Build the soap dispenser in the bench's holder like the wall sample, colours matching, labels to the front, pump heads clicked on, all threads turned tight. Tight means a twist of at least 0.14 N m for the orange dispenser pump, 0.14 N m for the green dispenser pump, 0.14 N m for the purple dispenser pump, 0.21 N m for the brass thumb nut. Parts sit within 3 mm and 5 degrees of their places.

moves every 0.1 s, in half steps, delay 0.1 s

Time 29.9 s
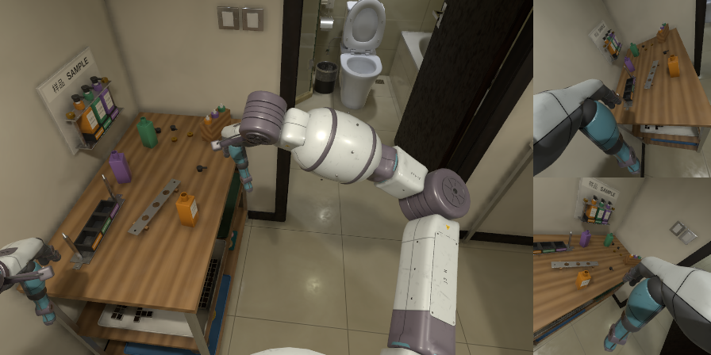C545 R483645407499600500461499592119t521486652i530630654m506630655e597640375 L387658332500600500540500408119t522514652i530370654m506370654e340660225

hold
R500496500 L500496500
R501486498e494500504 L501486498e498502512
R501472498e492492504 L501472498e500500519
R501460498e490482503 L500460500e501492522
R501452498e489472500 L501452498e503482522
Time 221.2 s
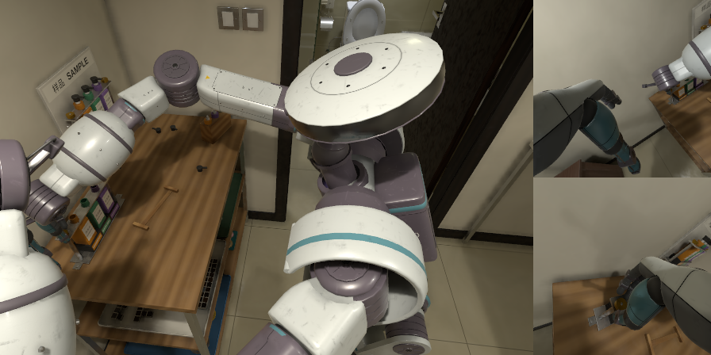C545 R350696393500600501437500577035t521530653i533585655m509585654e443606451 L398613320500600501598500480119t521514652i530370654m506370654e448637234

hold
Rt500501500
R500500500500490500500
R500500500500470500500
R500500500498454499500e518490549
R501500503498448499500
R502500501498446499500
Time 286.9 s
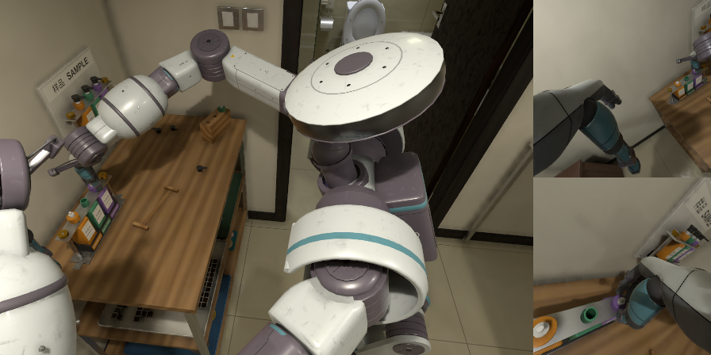C545 R356694441500600501436499577025t514534652i534582655m509576652e461607488 L398612320500600501598500480119t521514652i530370654m506370654e448637234

Rt502496500i500504500m500505500
Rt505492500i500508500m500512501
Rt507490500m500515501
Rt505495501m500509502
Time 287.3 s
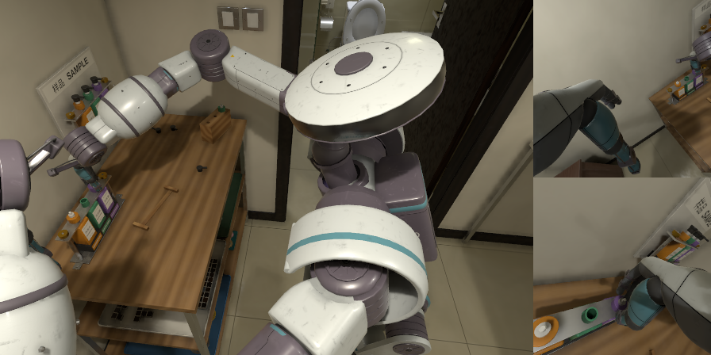C545 R356694440500600501436500577034t516530652i534586655m509582653e461607488 L398612320500600501598500480119t521514652i530370654m506370654e448637234

Rt502499501m500503501
hold
hold
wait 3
R500488500
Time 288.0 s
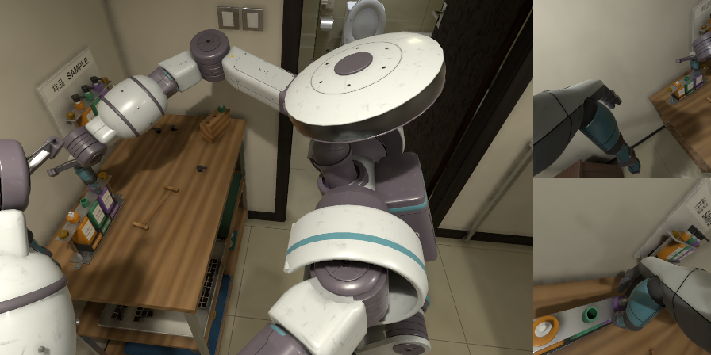C545 R356694440500600500436500577045t521525654i534590655m509591654e461607488 L398613320500600501598500480119t522514652i530370654m506370654e448637234

R500462500e504476499
R503438503e511462504
R507428509
R516436521500498500500
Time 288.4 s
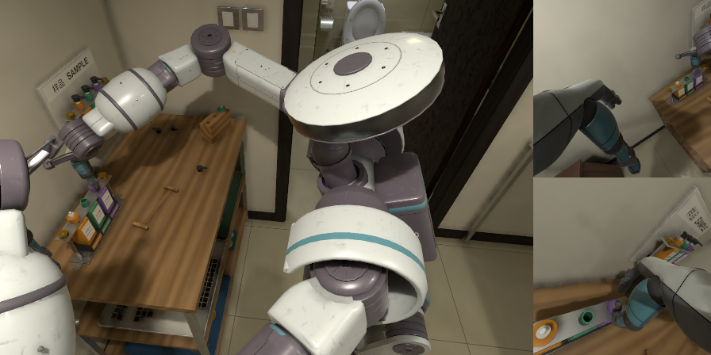C545 R356686441500600501436500577045t521525654i534590655m509591654e462603488 L398613320500600501598500480119t521514652i530370654m506370654e448637234

R527454537501496498500
R537470556501494498500e549482552
R548482573500492500500e562488565
R557492584498492499500e578492577
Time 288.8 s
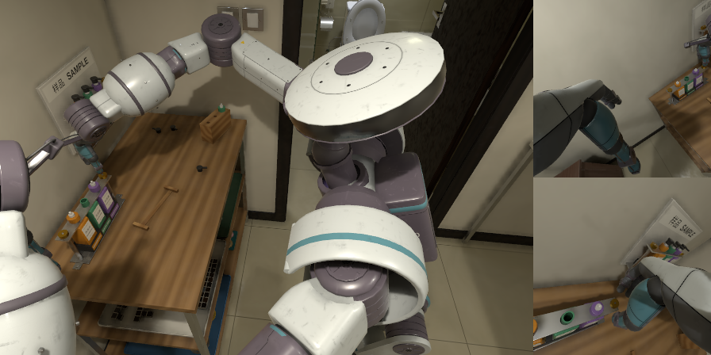C545 R362677449500600501434499575045t521525654i534590655m509591654e469598495 L398613319500600501598500480119t521514652i530370654m506370654e448637234

R567500592498490499500e584502579
R569504597500490500500e592508580
R570506600500490500500e599512578
R568506599498490499500e603514574
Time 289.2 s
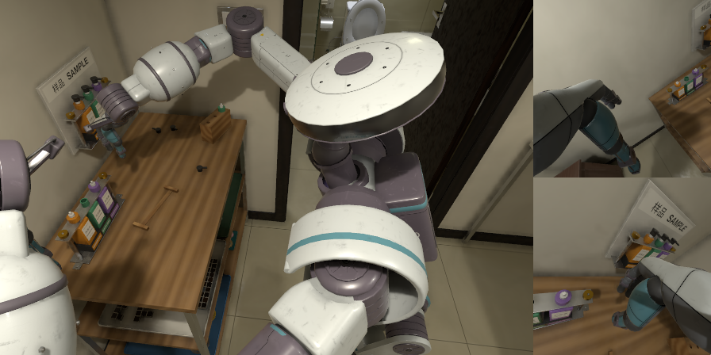C545 R375677467499600501429499570045t521525654i534590655m509591654e485598511 L398613320500600501598500480119t521514652i530370654m506370654e448637234

R568508599499490497500e603520567
R569506597501490498500e607522562
R571508598500490500500e609526557
R568506599500490500500e611528551
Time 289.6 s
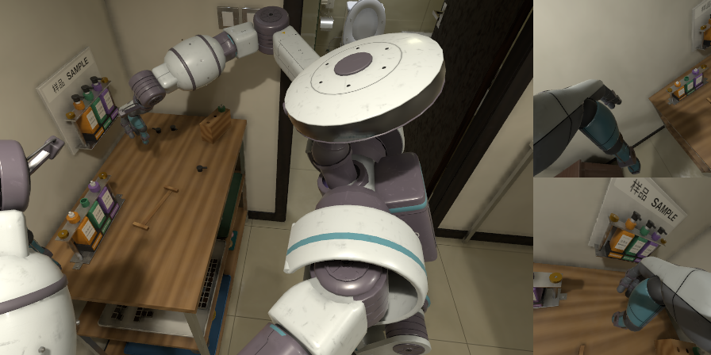C545 R389678487500600501424499565045t521525654i534590655m509591654e506602525 L398613320500600501598500480119t521514652i530370654m506370654e448637234

R568504599500490500500e613530545
R568508599501488498500e610534538
R568506599500490500500e608534531
R568508599498490499500e610536525
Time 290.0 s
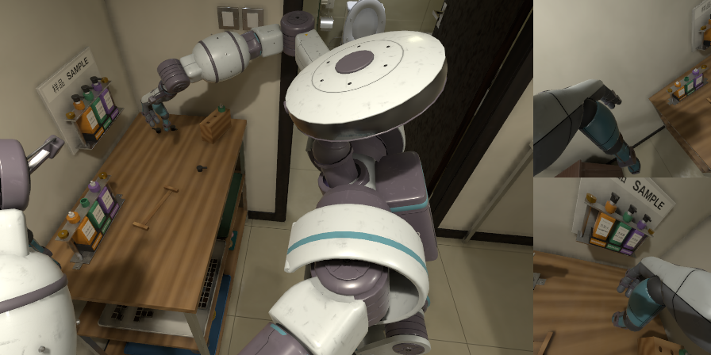C545 R403679507500600501419499559045t521525654i534590655m509591654e528608534 L398612320500600501598501480119t521514652i530370654m506370654e448637234

R569504597498490499500e608538520
R570506600500490500500e606538513
R568504599500490500500
R568506599500490500500
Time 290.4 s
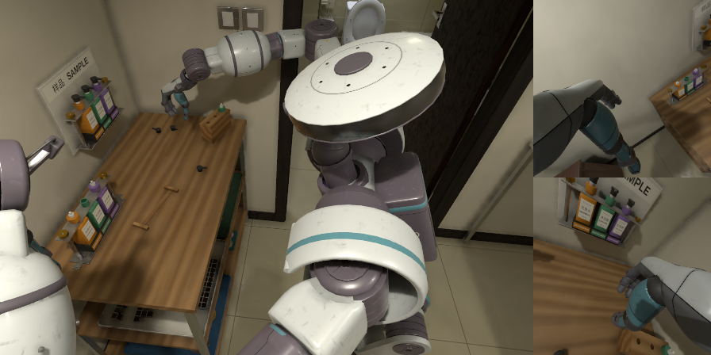C545 R417680527500600501415499553045t521525654i534590655m509591654e549615538 L398612320500600501598500480119t521514652i530370654m506370654e448637234

R568506599500490500500
R568508599500490500500
R568506599500490500500
R569504597500490500500
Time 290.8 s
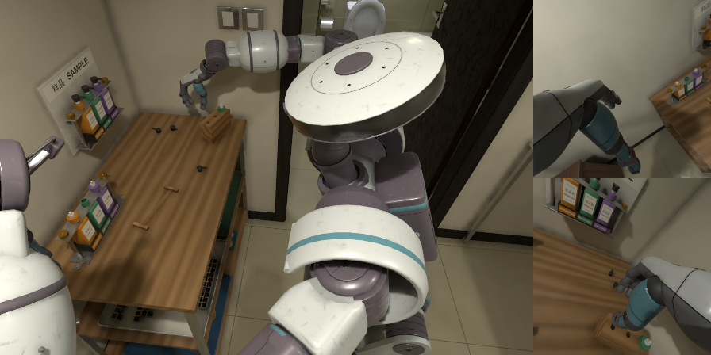C545 R430682547500600501411499546045t521525654i534590655m509591654e567624539 L398613320500600501598500480119t521514652i530370654m506370654e448637234

R568506599500490500500
R567510597500490500500
R562516588500490500500e543528488
R552524574501492498500
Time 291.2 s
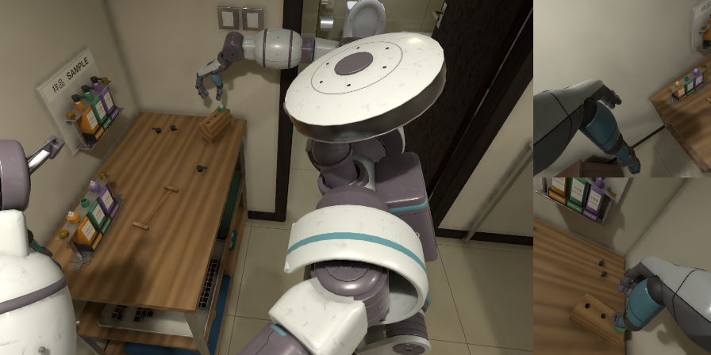C545 R446684568500600500408499539045t521525654i534590655m509591654e582630536 L398612320500600501598500480119t522514652i530370654m506370654e448637234

R537534556501494498500
R524544534
R511546517
R504536506
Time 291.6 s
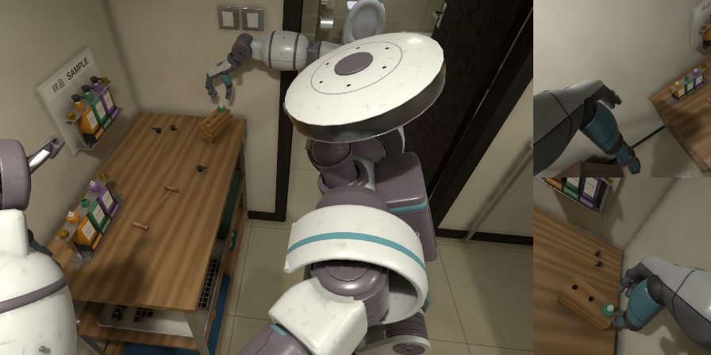C545 R451691576500600500407500537045t521525654i534590655m509591654e585632536 L398612320500600501598500480119t521514652i530370654m506370654e448637234

R500520500
hold
hold
hold
hold
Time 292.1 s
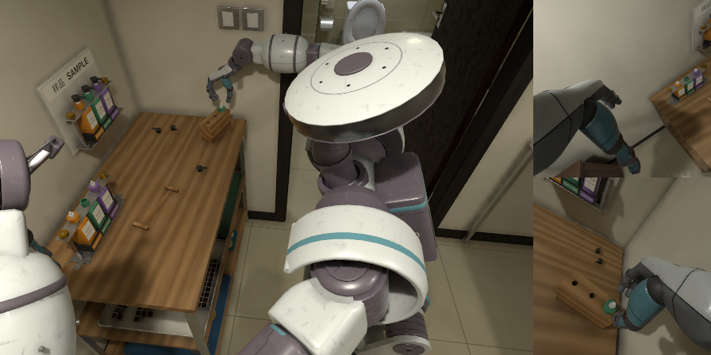C545 R451694577500600501407500537045t521525654i534590655m509591654e585632536 L398613320500600501598500480119t521514652i530370654m506370654e448637234

hold
R498500499
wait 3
R500524494499500502500
R498546489
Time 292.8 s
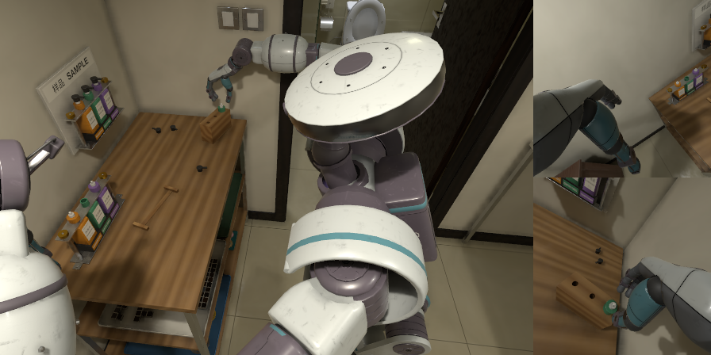C545 R451694576500600501407500537045t521525654i534590655m509591654e584632536 L398613320500600501598500480119t521514652i530370654m506370654e448637234

R500558489
R499548496
R500530500
R500512500
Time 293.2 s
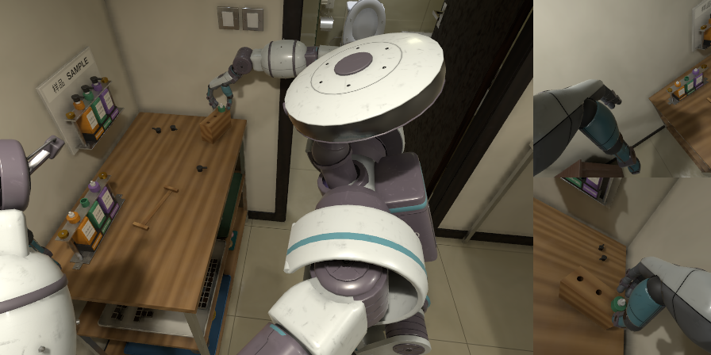C545 R451704575500600501407500537045t521525654i534590655m509591654e584632536 L398613320500600501598500480119t521514652i530370654m506370654e448637234

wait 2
R500502500i499500500
hold
Rt500503500i500498500m501498500
R499500502t500506500i500495500m501495500
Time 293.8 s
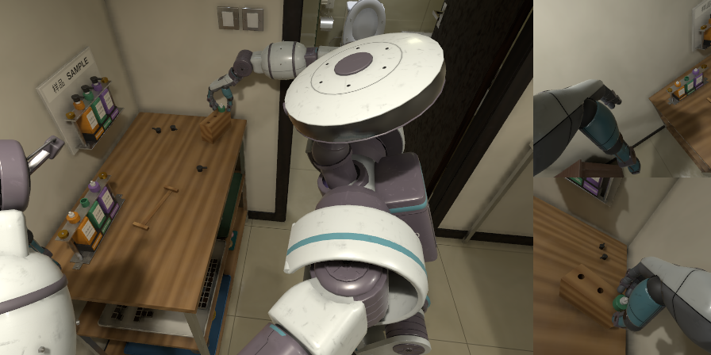C545 R451705575499600500407499537044t521525654i533590655m509591654e584632536 L398613319500600501598500480119t521514652i530370654m506370654e448637234

Rt500506500m500495500
Rt500505500i500495500m500495500
Rt500505500i500495500m500495500
Rt500505500i500495500m500495500
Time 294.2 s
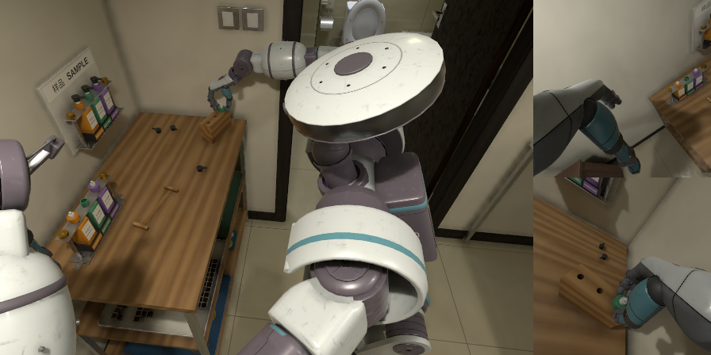C545 R450705575499600500407499537033t521532654i534585655m509585654e584632536 L398613320500600501598500480119t522514652i530370654m506370654e448637234

Rt500505500i500495500m500495500
Rt500500499i500499500m500495500
R499500502t501505498i500497499m500499499
Rt501512497i499495498m500497498
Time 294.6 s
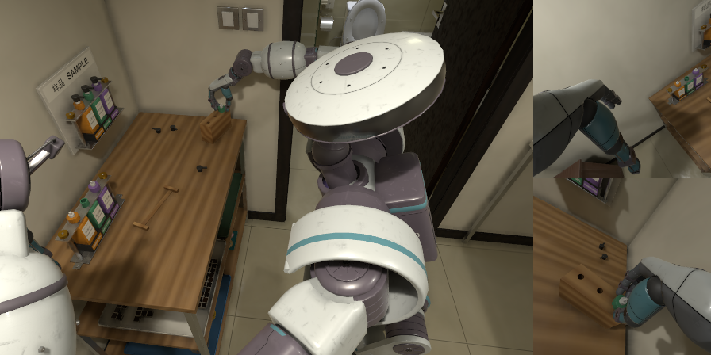C545 R450705575500600500407499537028t521532654i534582655m509580655e584632536 L398613319500600501598500480119t521514652i530370654m506370654e448637234

R500496500t502519495i499492497m499494497
R498476499t502519495i499491497m499492497
R498452499i499491498e508506496
R498424499t501517496e507508498
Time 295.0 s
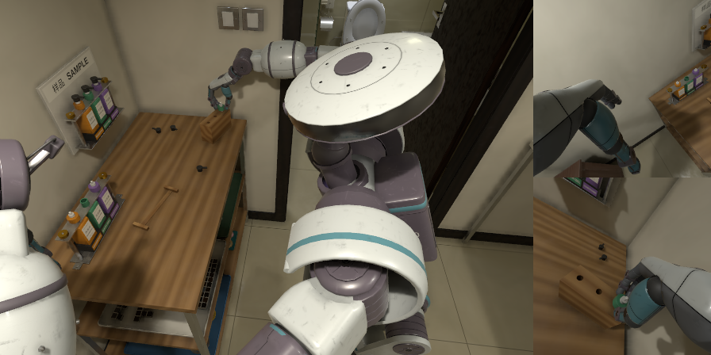C545 R450701575500600500407499537024t522536653i534581654m509580654e584632536 L398612320500600501598500480119t521514652i530370654m506370654e448637234

R500410500
R502416501
R500432500
R500462500
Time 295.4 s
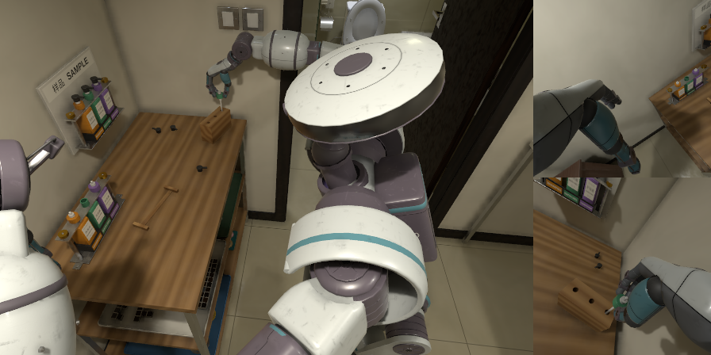C545 R451686575499600501407499537024t522536653i534581655m509580654e585633536 L398612319500600501598500480119t522514652i530370654m506370654e448637234

hold
hold
hold
hold
R496478499
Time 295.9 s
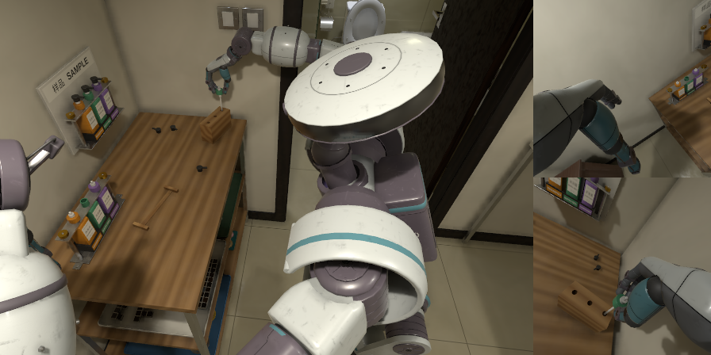C545 R451683575500600500407499537024t521536653i534581655m509580654e585632536 L398613320500600501598500480119t521514652i530370654m506370654e448637234

R496456494
R487444483500496500500
R481452470500494500500
R470460453500492500500
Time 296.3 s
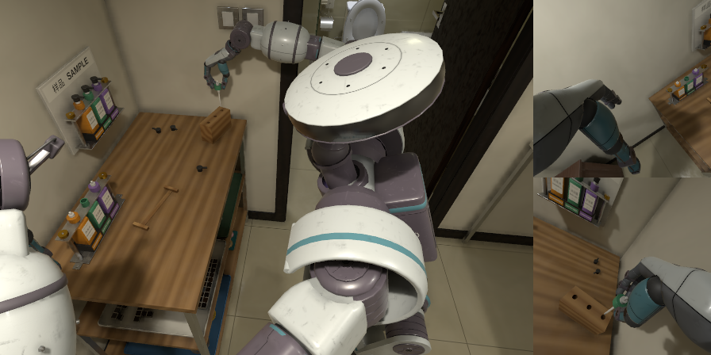C545 R449675573499600500406499535024t521536653i534581655m509580654e584631536 L398612320500600501598500480119t521514652i530370654m506370654e448637235

R462470440500492500500
R451478425498490499500
R446484414498488499500
R440488406498486499500
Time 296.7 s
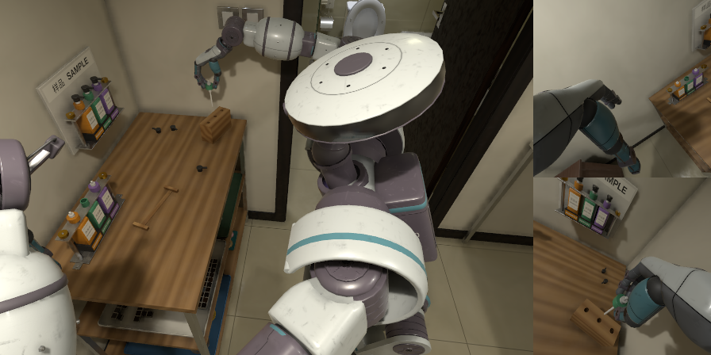C545 R441669560499600500404499530024t521536653i534581655m509580654e580628537 L398612320500600501598500480119t521514652i530370654m506370654e448637235

R436488400499484502500
R433488397499484502500
R433492397500484500500e440464506 Le500502500
R434490395498484499500e437460505
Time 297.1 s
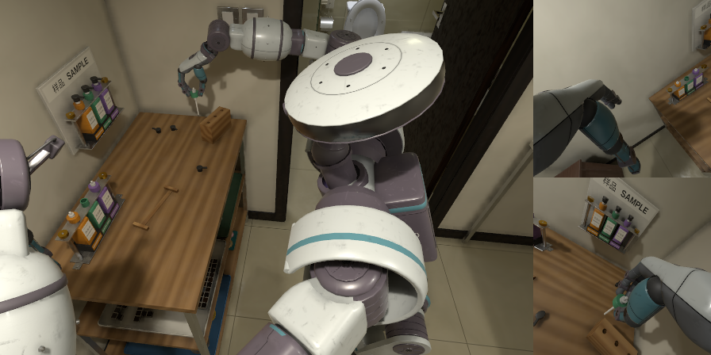C545 R428667540499600500402499519024t521536653i534581655m509580654e570624538 L398612320500600501598500480119t521514652i530370654m506370654e448637235

R432488394497484501500e432456501
R433490393497484501500e426462499
R435490398499484502500e429462496
R435490398499484502500
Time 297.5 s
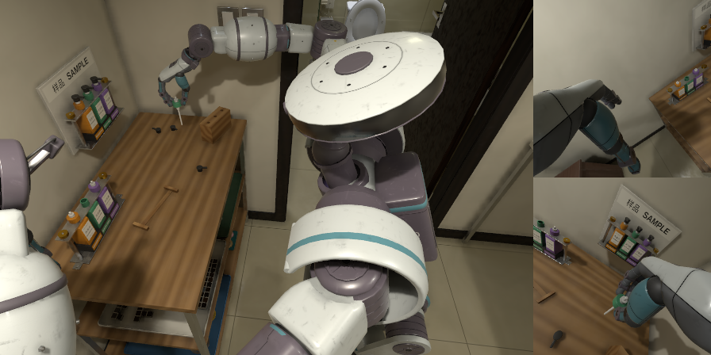C545 R415664519499600499400499508024t521536653i534581655m509580654e556616539 L398613320500600501598500480119t521514652i530370654m506370654e448637235

R435488398499484502500t500516495i498490497
R434488395497486501500
R434490395498486499500e411462481
R433490397500484500500e411460476
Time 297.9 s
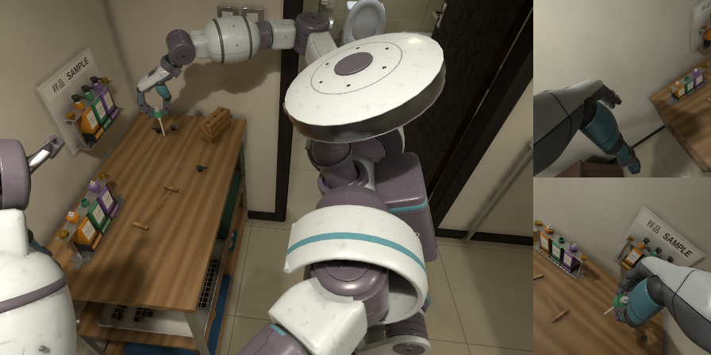C545 R400662496499600499400499497024t520536653i534581654m509580654e535607536 L398612320500600501598500480119t522514652i530370654m506370654e447637235

R433488397499484502500e412462472
R435490398499484502500e413474471
R436488396499484502500e410476465
R435490398499484502500e410478461
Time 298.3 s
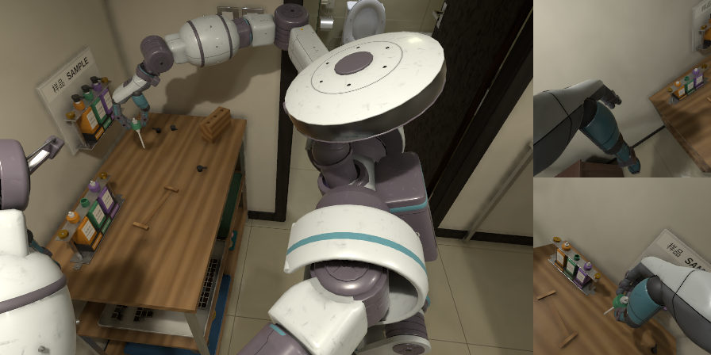C545 R388660478499600499401499487024t520536653i534581654m509580654e521601531 L398612320500600501598500480119t522514652i530370654m506370654e448637235

R433492397497484501500e408474454
R433488397497486501500
R434488395499486502500
R436490396499484502500e413488445
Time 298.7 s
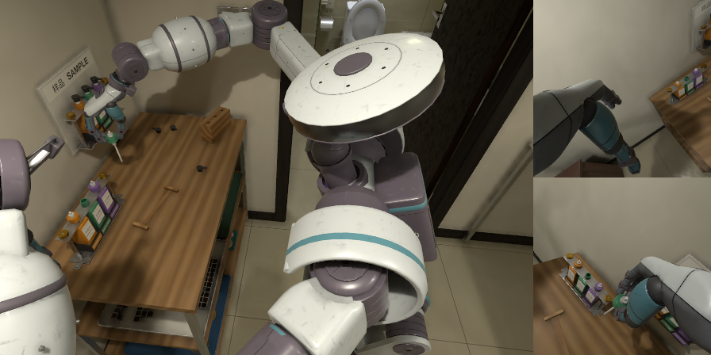C545 R375658457499600498403499477024t520536653i534581654m509580654e503596522 L398613320500600501598500480119t521514652i530370654m506370654e447638235

R434490400499484502500e414486439
R437490403499486502500e418492438
R440494408499486502500e426500441
R450502420499488502500e436504447
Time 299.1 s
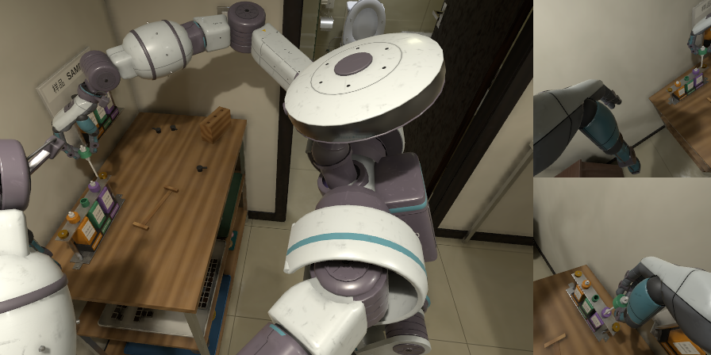C545 R363656437499600498406498466024t520536653i534581654m509580654e485594510 L398613320500600501598500480119t522514652i530370654m506370654e447638235

R459512436499490502500e448508456
R473528456e462514469
R482538472499496502500e476518483
R491544488e486520493
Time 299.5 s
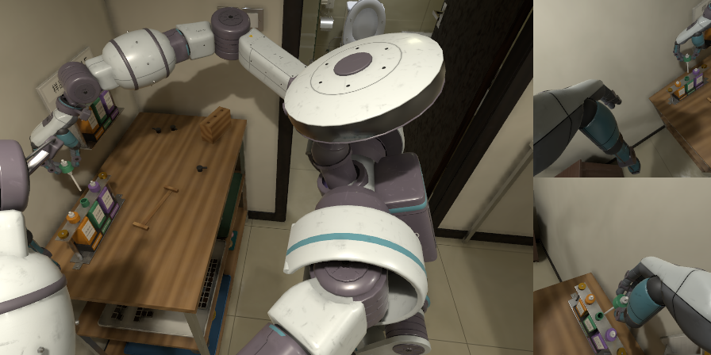C545 R355659425499600497408498461024t520536653i534581654m509580654e474596501 L398612319500600501598500480119t521514652i530370654m506370654e447637235

R497540497e494518500
R500522500e499508502
hold
hold
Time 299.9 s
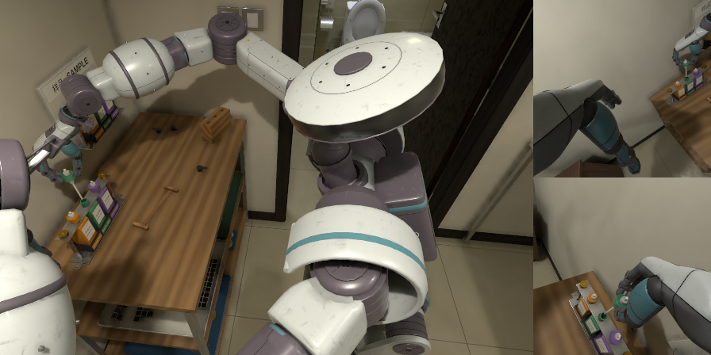C545 R354666424499600497408498460024t520536653i534581654m509580654e472599500 L398613320500600501598500480119t521514652i530370654m506370654e448637235

Rt502516496
hold
R501506503502500501500
R504516501504500501500
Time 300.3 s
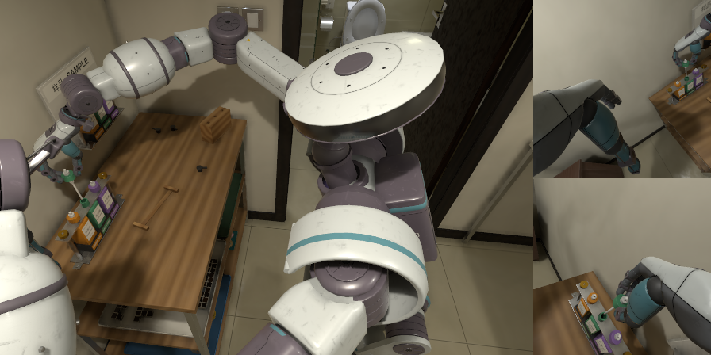C545 R354666423498600497408497460024t521536653i534581654m509580654e472599500 L398612320500600501598500480119t521514652i530370654m506370654e448638235

R504532501506500502500
R504548501
R502564501e491518497
R500572500
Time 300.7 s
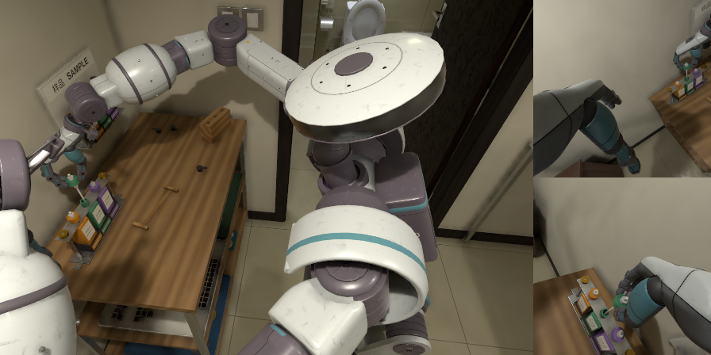C545 R355673424497600500408498460024t521536653i534581654m509580654e472600500 L398612319500600501598500480119t521514652i530370654m506370654e447638235

R501568498
R500558500
R500542500
R500530500
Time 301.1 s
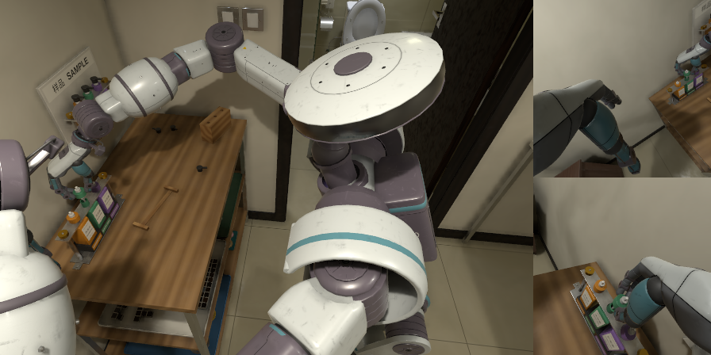C545 R355686424498600500408498460024t521536653i534581654m509580654e470605500 L398613320500600501598500480119t521514652i530370654m506370654e448638235

R503518499
hold
R500502500
hold
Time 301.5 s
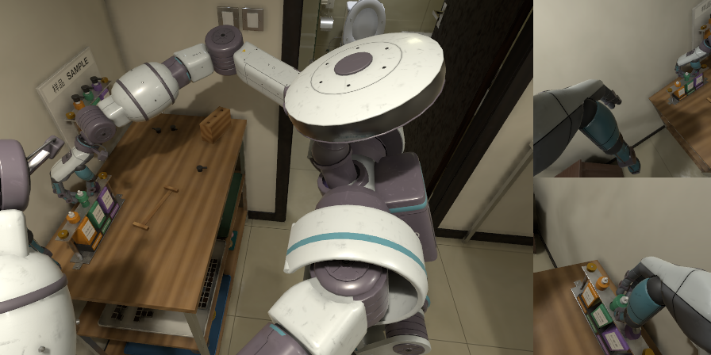C545 R355689424497600500408498460024t521536653i534581654m509580654e470608500 L398612320500600501598500480119t521514652i530370654m506370654e448637235

hold
R498510499
R498518499e492502493
R499524497501500498500
R498518499
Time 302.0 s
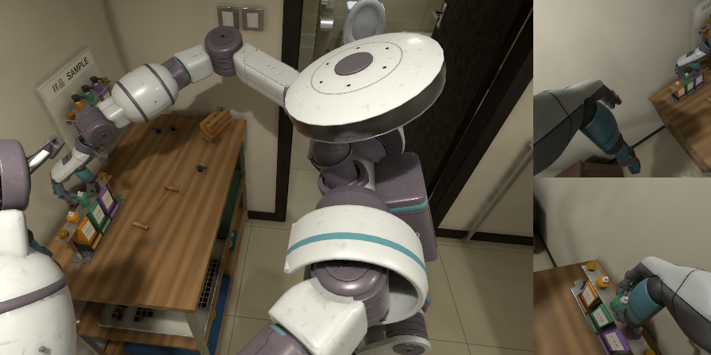C545 R355691424498600500408498460024t521536653i534581654m509580654e469608499 L398613320500600501598500480119t522514652i530370654m506370654e447638235

R500514500
hold
hold
hold
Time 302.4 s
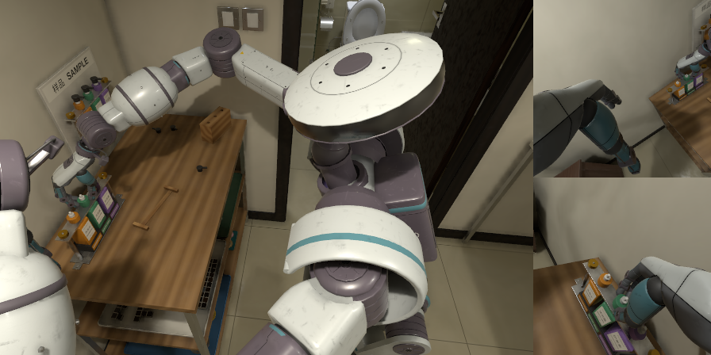C545 R354693424498600500408498460024t521535653i534581654m509580654e469609499 L398613320500600501598500480119t521514652i530370654m506370654e447638235

hold
Rt501508498i499495499m500496499
Rt499500500i500499500m500499500
Rt500499500i500501500m500501500
hold
Rt500500499i500501500m500501500
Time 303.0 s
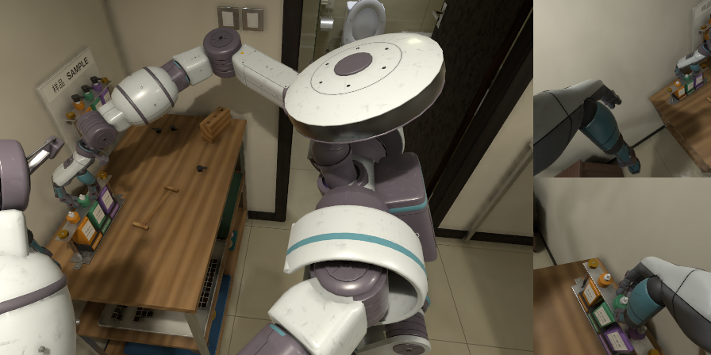C545 R354693424498600500408498460028t520533653i534582655m509581654e469609499 L398613320500600501598500480119t521514652i530370654m506370654e447638235

Ri500501500m500502500
Rt500495500i500505500m500506500
Rt501493501i500508500m500508500
Ri500506500m500506500
Rt501497500i500502500
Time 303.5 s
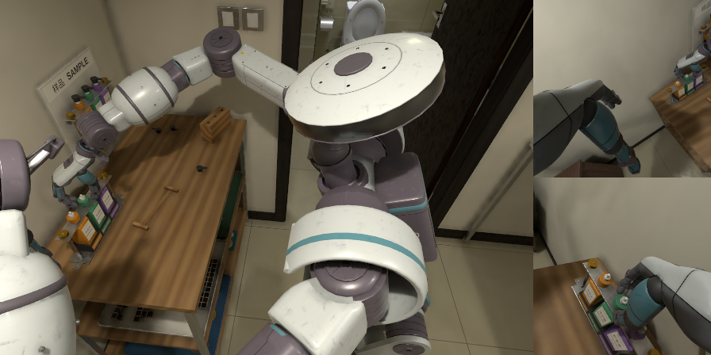C545 R354693424498600500408498460040t521528653i534588655m509588654e469609499 L398613320500600501598500480119t521514652i530370654m506370654e447638235

hold
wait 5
R497498497
R489496494501500498500
R483496483
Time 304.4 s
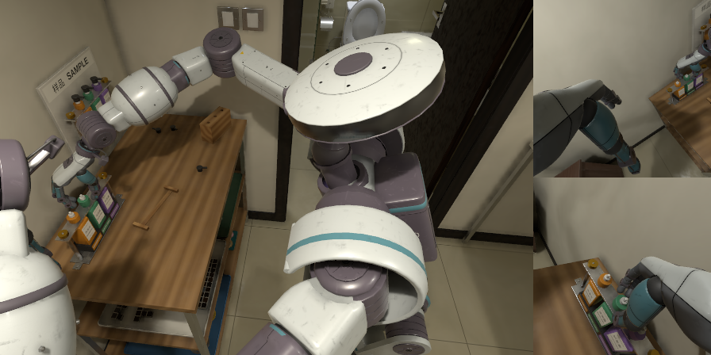C545 R354693423498600500408499460042t521526653i534589655m509590654e469609499 L398612320500600501598500480119t521514652i530370654m506370654e447638235

R483498470
R483500464
R479500465t501504500e475500470
R471500475t501508500e477500470
